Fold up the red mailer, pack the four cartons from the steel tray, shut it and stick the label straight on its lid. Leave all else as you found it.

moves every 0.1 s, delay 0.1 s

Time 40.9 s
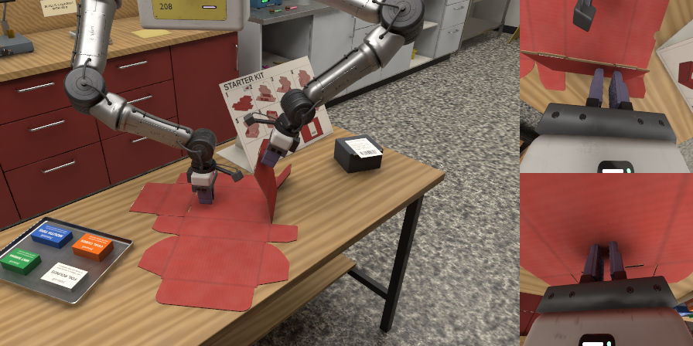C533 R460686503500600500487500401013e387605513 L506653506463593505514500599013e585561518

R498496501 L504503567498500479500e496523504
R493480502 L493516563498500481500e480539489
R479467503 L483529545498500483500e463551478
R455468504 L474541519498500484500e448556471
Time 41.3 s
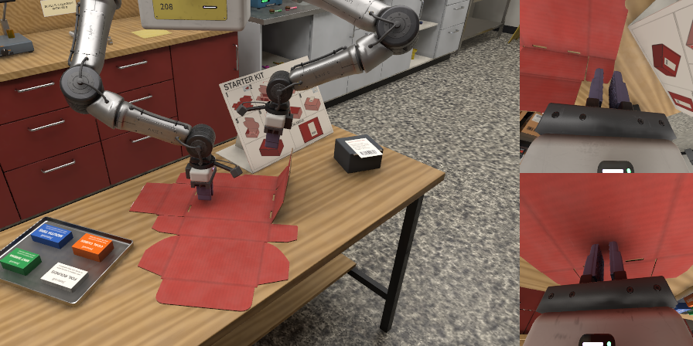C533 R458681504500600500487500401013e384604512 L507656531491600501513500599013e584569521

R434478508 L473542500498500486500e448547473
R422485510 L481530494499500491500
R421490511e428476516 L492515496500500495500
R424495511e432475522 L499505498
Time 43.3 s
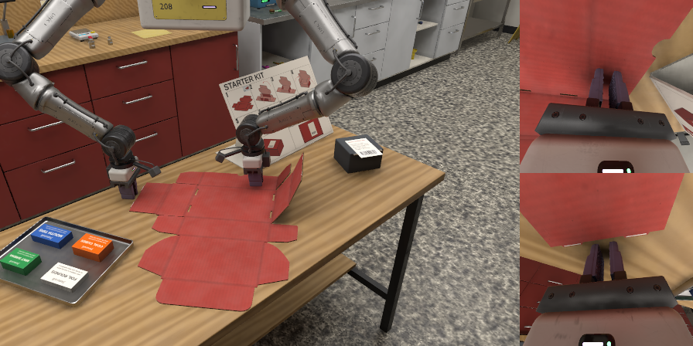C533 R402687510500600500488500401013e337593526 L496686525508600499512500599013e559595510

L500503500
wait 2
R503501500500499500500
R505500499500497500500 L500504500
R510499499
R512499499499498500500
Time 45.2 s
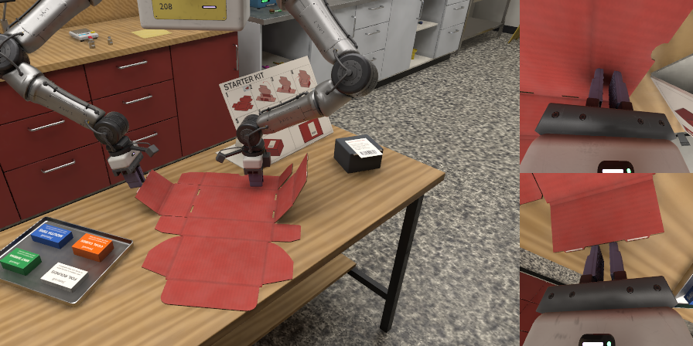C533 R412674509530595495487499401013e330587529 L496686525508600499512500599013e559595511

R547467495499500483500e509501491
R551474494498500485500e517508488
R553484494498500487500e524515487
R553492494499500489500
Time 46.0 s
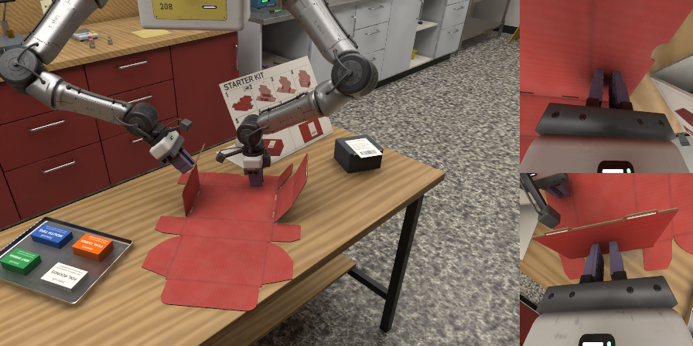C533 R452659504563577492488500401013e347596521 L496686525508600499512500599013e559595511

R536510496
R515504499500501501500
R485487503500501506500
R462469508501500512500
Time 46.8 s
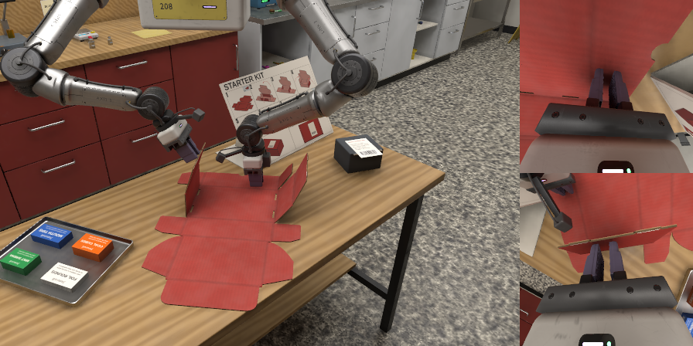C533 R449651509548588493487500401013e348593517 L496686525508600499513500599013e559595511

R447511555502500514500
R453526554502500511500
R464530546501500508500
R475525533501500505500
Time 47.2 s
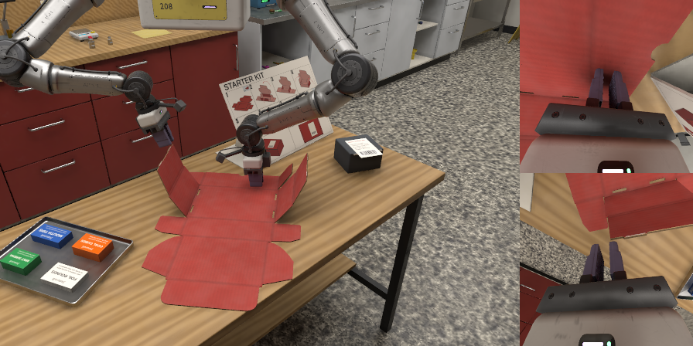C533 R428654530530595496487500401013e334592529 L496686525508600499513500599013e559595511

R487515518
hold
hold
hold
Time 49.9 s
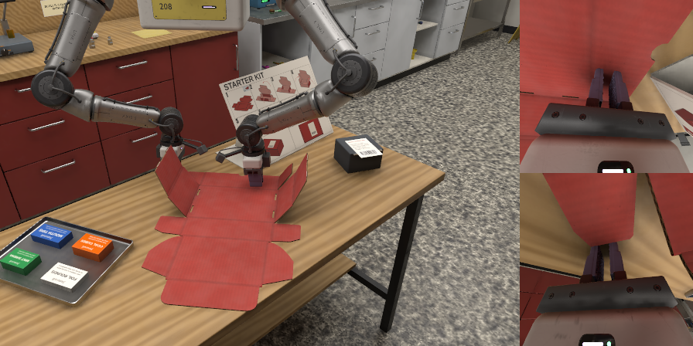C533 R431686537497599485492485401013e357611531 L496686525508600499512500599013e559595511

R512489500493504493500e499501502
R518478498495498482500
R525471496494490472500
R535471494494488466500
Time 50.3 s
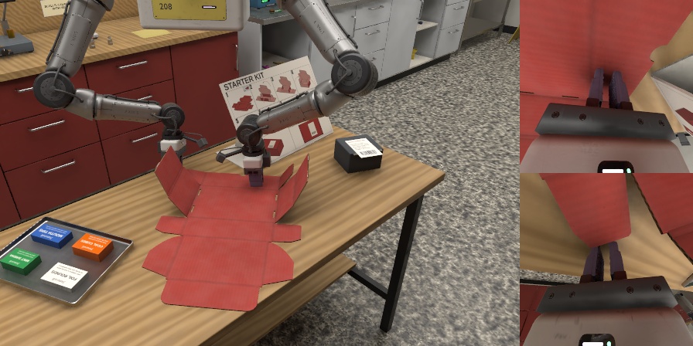C533 R433682537505596473487474404014e355611532 L497686525508600499513500599013e559594511

R546478493496489467500
R554491493498492474500e511506499
R553505494498495483500e526514497 L498505502
R540516496500498492500 L498500504e497501497
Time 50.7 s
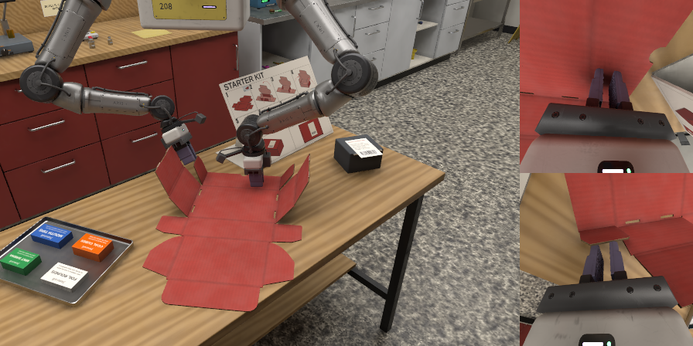C533 R449671534548583471489472405014e350609534 L497686525508600499512500599013e559594511

R525510499500499497500 L498490508e501496497
R497488502500500502500 L502466515500499500500e513487500
R474468506501501506500 L512445518500499501500e528475505
R449464508505503510500 L532444515501499506500
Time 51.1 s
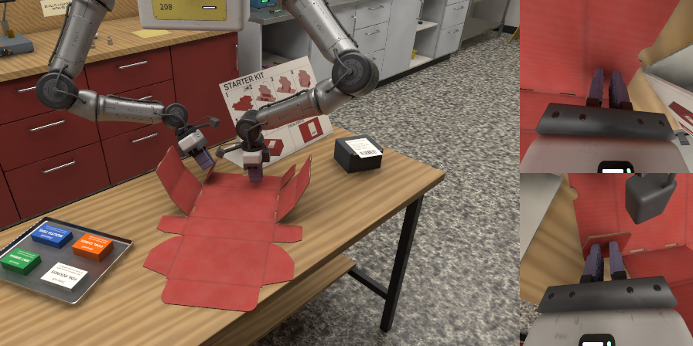C533 R459673534554579471489472405013e357613532 L496680528508600499512500599013e561593510

R435471509509503513500 L548455508502499513500
R433481500512503514500e455457492 L560469501500500518500
R439488488513503514500 L563480494497501520500
R451496463514502512500 L563492485494502521500
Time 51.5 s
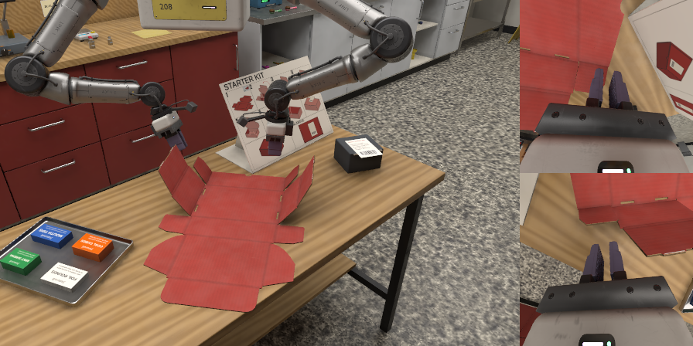C533 R435661536539590479489481402013e340599530 L514661532493600500511500599013e586572524

R462503441514501510500 L563500478492501521500e531456566
R473506426511501507500 L554503465495500513500
R481506425507501503500 L539503452500500503500
R486508426 L520504438505500497500
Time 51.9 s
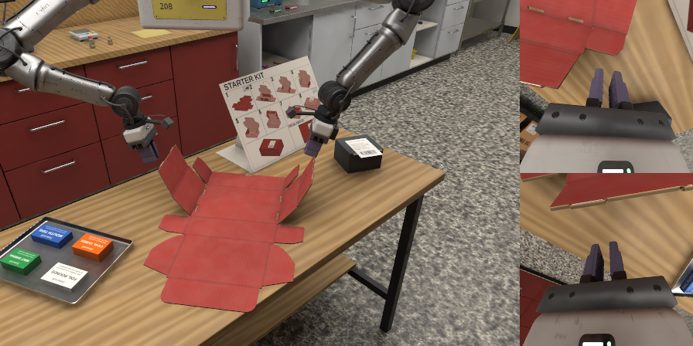C533 R419661516525597495489497401013e334580520 L539660524468594493511511599013e600553549

R489509421501500499500e518481475 L509506428508500493500
R493508428500500498500e519486478 L503507418508500493500
R496504449499500498500e514493486 L497508412505500496500
R497503475e507498494 L492509419502500500500
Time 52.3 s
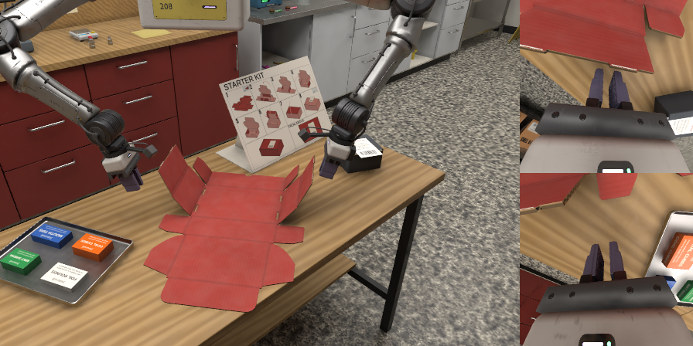C533 R414665485526596498489501401013e340572510 L544662495474597501511502599013e594556533

L491509432501500502500
R500501499 L493507450500500502500
L496504475
hold
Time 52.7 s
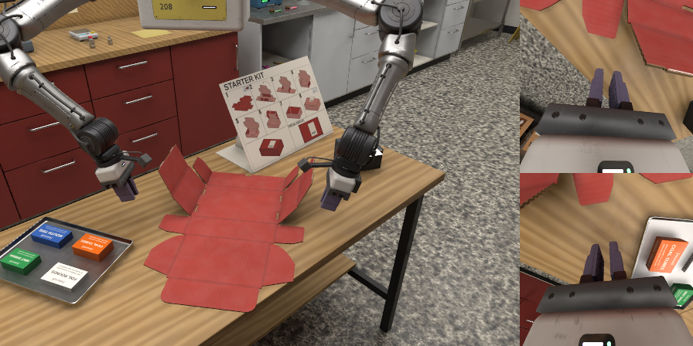C533 R414665478527596497489500401013e342572508 L541665466472596504512500599013e583563515

L501501502
hold
L500500500
R500502500 L500502500
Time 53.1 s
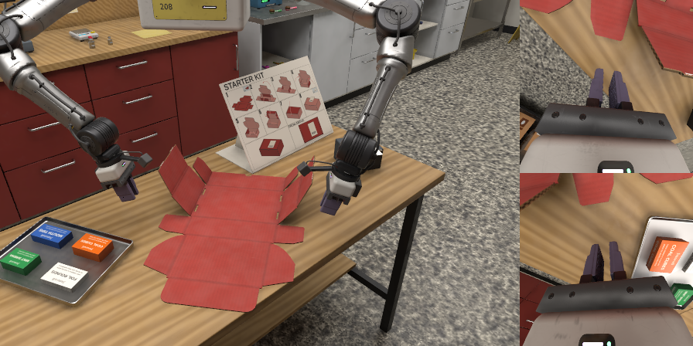C533 R414665478527596497489500401013e342572508 L541665464472596503511500599013e582564514

R506516502500502499500 L500516495500502500500e490509491
R514532504500504500500 L499532489500504500500e479522484
R519541503501503508500 L491541492499503492500e471522477
R521538499502501517500 L484538499498501483500
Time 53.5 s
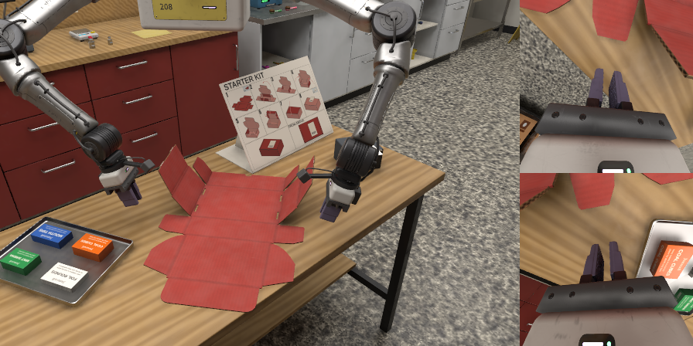C533 R416672479527596496486500401013e346576508 L541672462472596504514500599013e578568511

R518528497503501519500 L483528501497499481500
R511518498502503516500 L489518500497497484500
R505511500501503510500 L494513502498497490500e487508493
R504509501501502505500 L495509502499498494500e493510499
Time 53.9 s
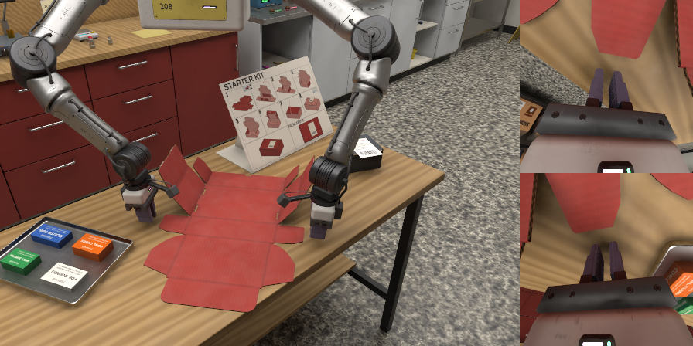C533 R423684478505600499483500401013e364584503 L535684462495600501513500599013e566572501

R504506500 L497507502
R505505499500500501500 L496505500
R507502498 L493503500
R510501499 L490501501501500500500
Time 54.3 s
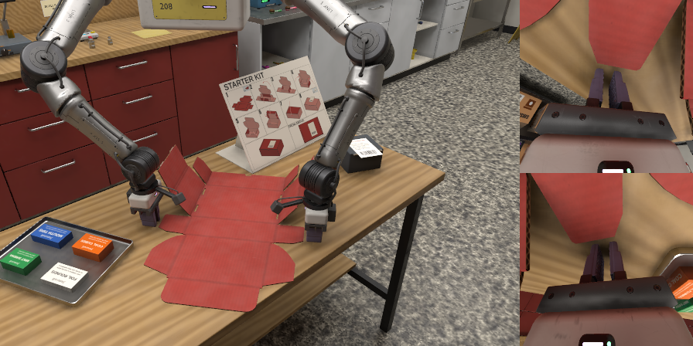C533 R425687478501600500482500402013e368586503 L533687462500600500511500599013e564576501

R509499499504500499500 L491500502505500500500
R505498500510500498500 L493499502509500499500
R504498500514500497500 L493499501513501499500
R505498500515499496500 L493499501515501499500
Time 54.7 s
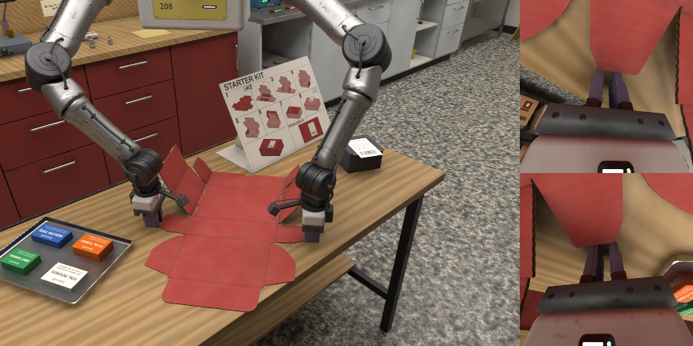C533 R427687478500600507482506402013e371587502 L532687462502600506511494599013e561576500

R505497499512498496500 L493498501514502501500
R506496499508497496500 L492496501510503502500
R507491499505498493500 L491491501507502506500
R511486500502500489500e489495500 L489486501505500510500
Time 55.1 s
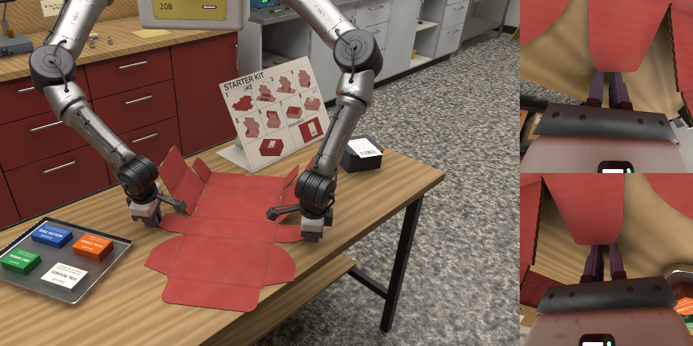C533 R426686478503597523485524404013e373589503 L532686462504597523514476596013e556579498

R517479499499505481500e477495503 L482480503505496518500
R525474499498508473500e469499510 L475476505505492525500
R536475498497510470500 L465477507505491529500
R540482498496509472500 L462483509505492528500
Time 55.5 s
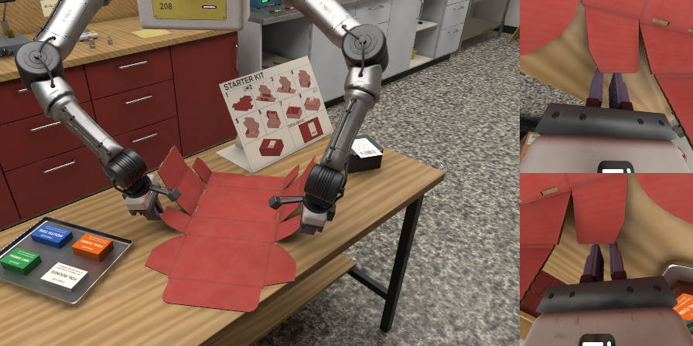C533 R430678477526594523486527405013e364587505 L527678463482594530515473595014e562577501

R542490497497507477500 L462490508504493524500e503511509
R542497494497505482500 L460496507502495518500
R541506494498503489500 L461505505501497510500
R534511496 L466511505501499505500
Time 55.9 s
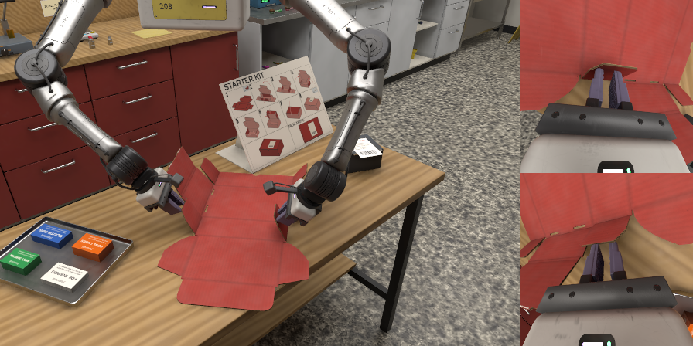C533 R447673476556581515486528405013e363594510 L511673466450581531514472595013e564581504

R518506497 L482506503
R499495497500500501503e499493495 L500494499499500499500
R482477499500499504500 L519477493499501495500
R475463505500498507514 L530464489500502490507
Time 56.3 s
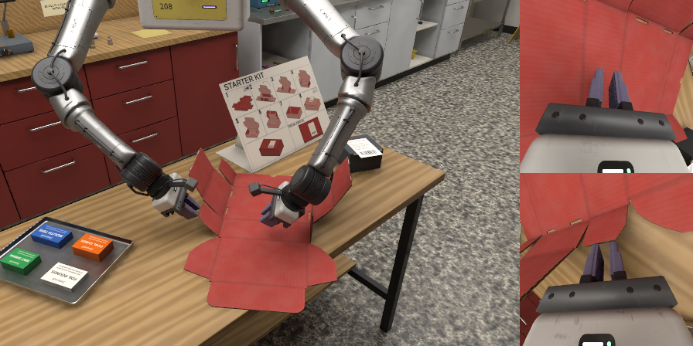C533 R455675474559579515486528405013e370597509 L503675467447579531515472595013e561584504

R483459516499496515500 L531461484503507480500e505461483
R497463528498495522517 L527468483506513472513e485463470
R505472531497495521500 L515482485506522478500
R504483529498496517514 L507495491506530491509
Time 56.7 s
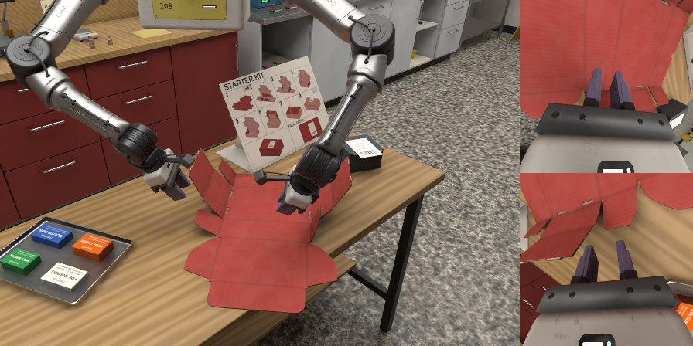C533 R449660480543589516485524404036e362581502 L515661462471588538516466593022e563570498

R503492529500497513500 L499506497507539505500
R504497527500498511514 L497509498507544514505
R504499525500498510500e515493493 L495510497508547521500e466518490
R504501524500498509515 L494511498509549525505e463519491
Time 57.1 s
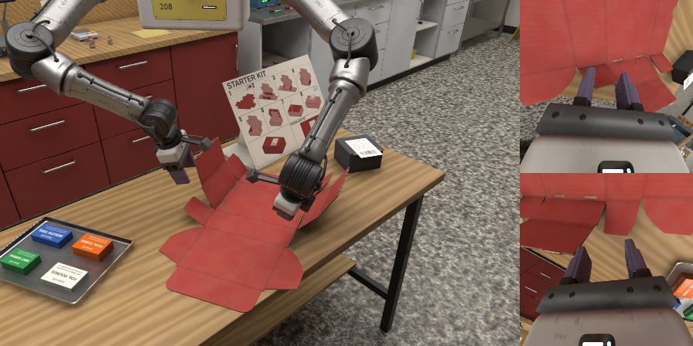C533 R450655491523596515485519403059e367574497 L516661459494585553559460571036e551573491

R504502523500498508500 L494512498509548527500e462520493
R503503523500499507515 L495512499509544526505e464519497
R504503521500499507500 L496510499507537522500e469515497
R503503519500499506511 L497507499505528516500
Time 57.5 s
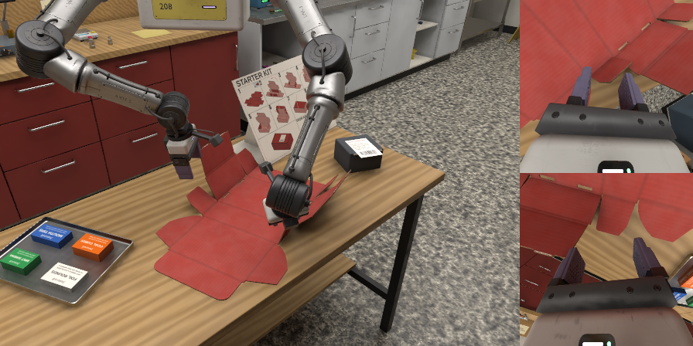C533 R452655501511598515485517403083e373573495 L514666458504576564598485512046e536580489

R503503516500499505500 L499504498502516509500
R502502513500499505500 L500502499501506503500
R502501508
hold
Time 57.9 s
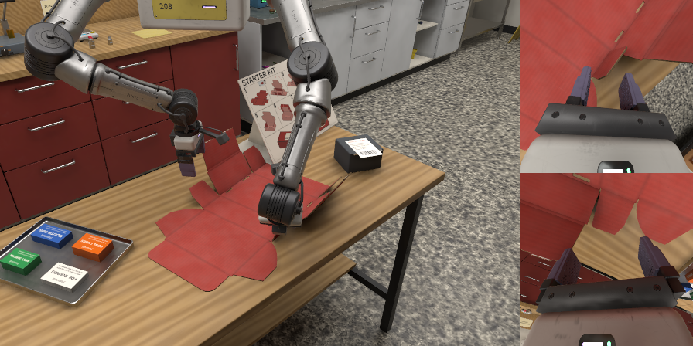C533 R453657508503599515485516402093e378574494 L513668458509574566599500485046e529584488

hold
hold
R490496491 L501499502492509503500
R479492481 L500498503485517506500
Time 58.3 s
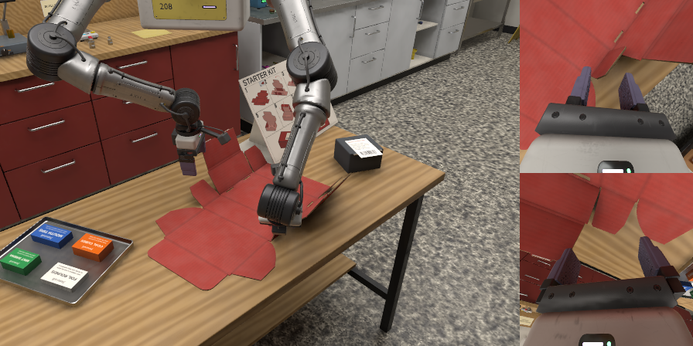C533 R453657508502599515485515402093e379574494 L513668458510575566599500485046e529584488

R472490476500500500489 L500497505480522508500
R473494481500500499500 L498497505476525510500
R474498487499501498475 L498497508477525510500
R476501490497502497500 L498500509483519508500
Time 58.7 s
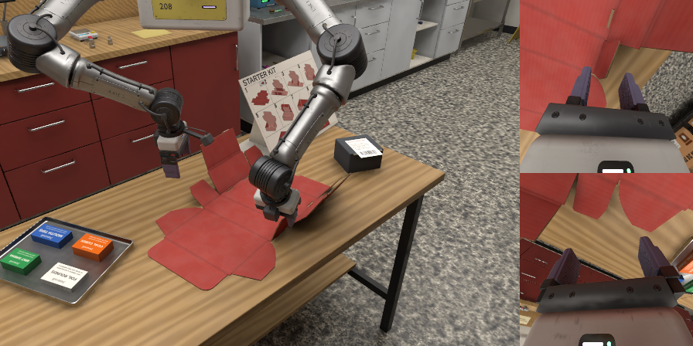C533 R442653500503599515485515402091e370570495 L512667459517592535588502453046e546574489

R476502492496503496468e474495507 L498509510490511505496e514496506
R477503493495503495500 L501525510495505502500e501509504
R478504495494504494472 L503534510499501501490e493518504
R480504496494504494500 L503533509
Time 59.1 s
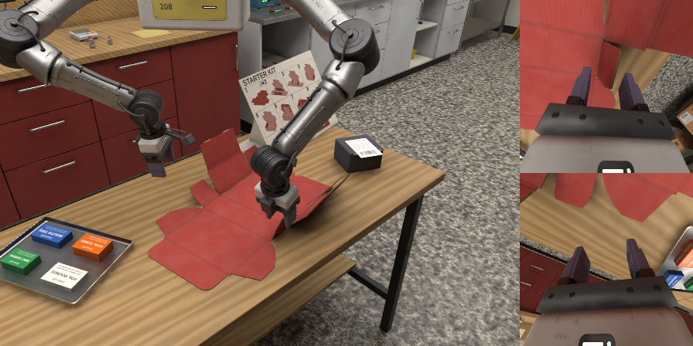C533 R433654497510599509482510402055e359568498 L513673463516597520580500440046e553572492

R481505497494505494476 L501522506500500500478
R483505496494504494500 L499511503
R483504497494504494481 L497503503500500500481
R485502497495503494500 L495500503
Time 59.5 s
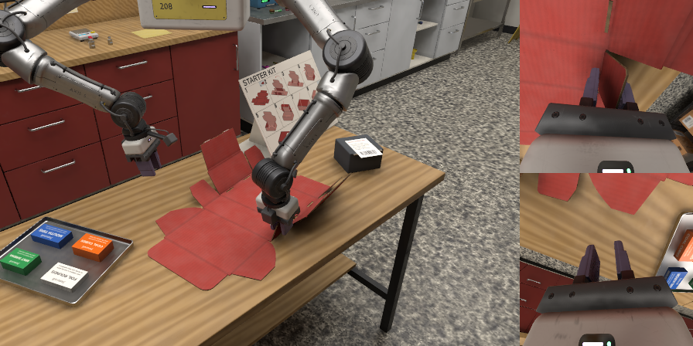C533 R425656495519598499477504403022e348569504 L513681466516597521580500440020e550578494

R488502498496503496500 L495499503500500500485
L497499502
L499499501
L500499500
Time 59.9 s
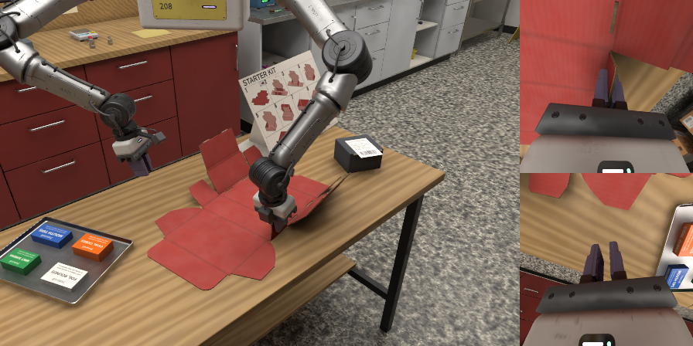C533 R421657495523597494474500404013e341570509 L511681467515597521580500440002e550578493

hold
hold
L499499500500496500500
L498498502500491500500
L497499504500489500500
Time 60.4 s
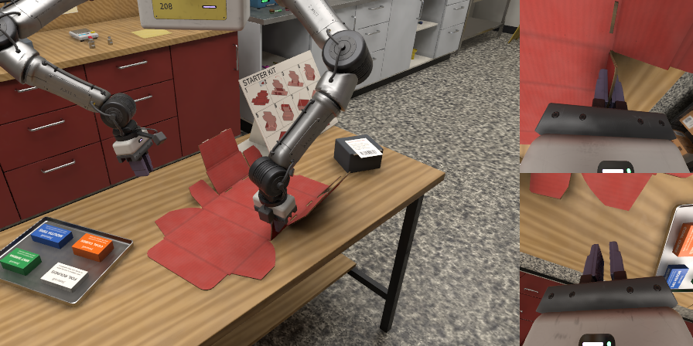C533 R421657495523597494474500404013e341570508 L511680467515597521581500441002e550578493

L498500506500489500500
L499500508500489500500
L500500510500489500500
L500500511500490500500
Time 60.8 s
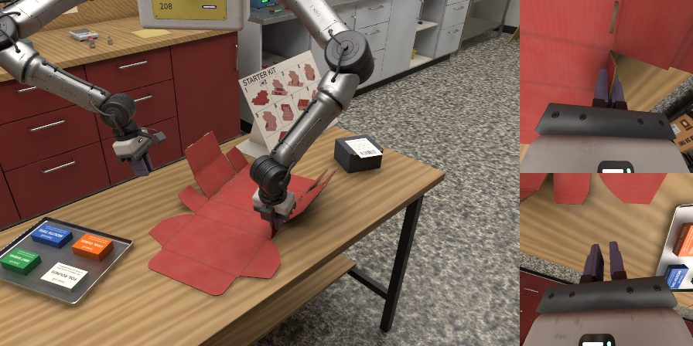C533 R421657495523597494474500404013e341570508 L510680469512597523589500455002e551579495

R499500500 L501500512500490500500
L501500512500490500500
L500501511500491500500
L499501507500494500500
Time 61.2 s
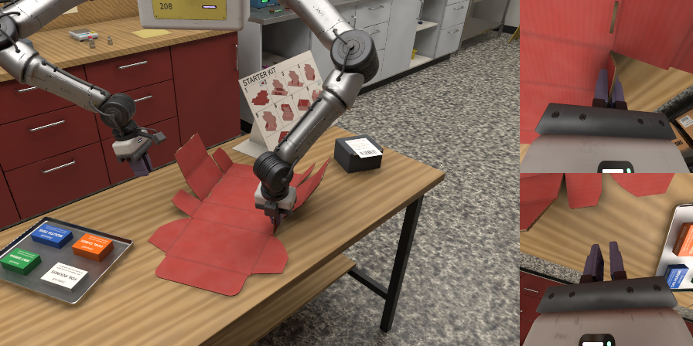C533 R421657495523597494474500404013e341570509 L511680474508597525595500469002e555579497

hold
hold
R506504529500500499500
R511508559499500498500
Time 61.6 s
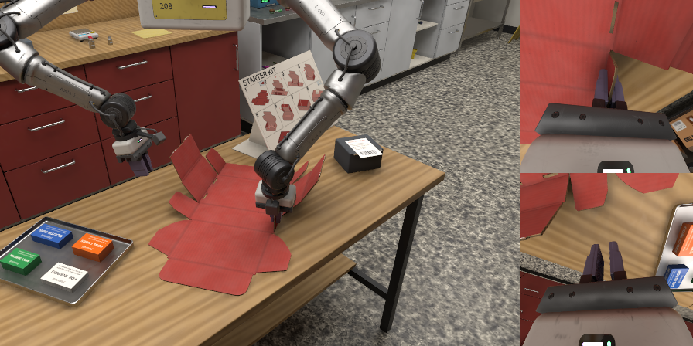C533 R421657495523597494474500404013e341570509 L510680476507597525597500474002e556579498

R515511581499501497500e496538523
R516510583
R520510582498500498500
R524512581495500498500
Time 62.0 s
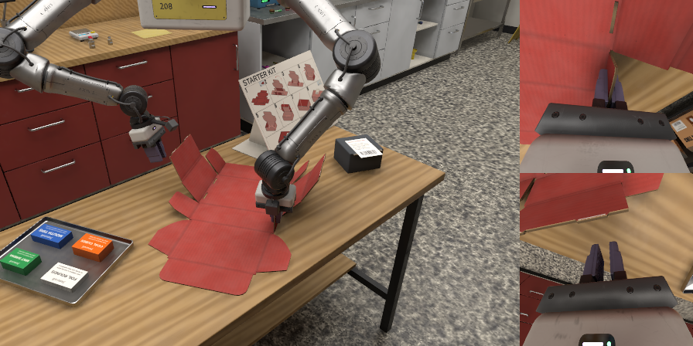C533 R426660523526596493473500404013e340584517 L510680476507597525597500474002e556579498

R528515574492500498500e526558534
R533518561489500498500e536555532
R539524532487499497500e542545524 Le499498498
R544529508486499497500e545535517
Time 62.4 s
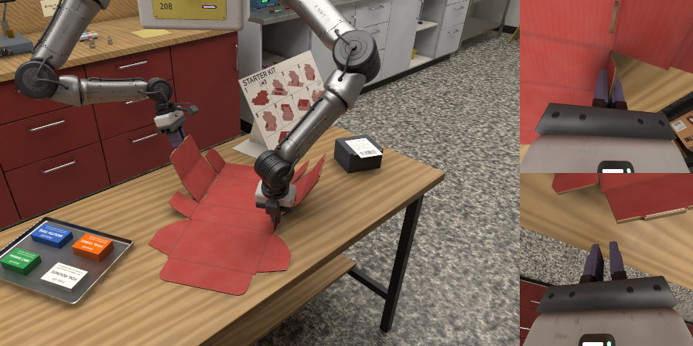C533 R437666552528594483473491404013e350607530 L510680476507597525597500474002e556579498

R544520492486498496500e542523507
R543506489488498494500e536515501
R541496488492497490500e526508497
R541495487494496487500e521504496
